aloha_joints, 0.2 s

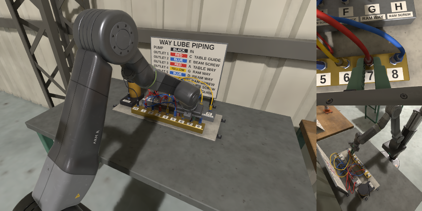R joints 7 40 80 12 29 -20, 686 -120 869, 53 4 -84, 6 -100 0, 13. Torso joints 350. Base. Camera 27 -307 1356, 74 42 -53, 49 -87 0
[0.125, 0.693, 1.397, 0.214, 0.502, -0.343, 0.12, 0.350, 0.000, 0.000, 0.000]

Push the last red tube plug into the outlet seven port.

[0.125, 0.690, 1.397, 0.214, 0.502, -0.343, 0.22, 0.350, 0.000, 0.000, 0.000]
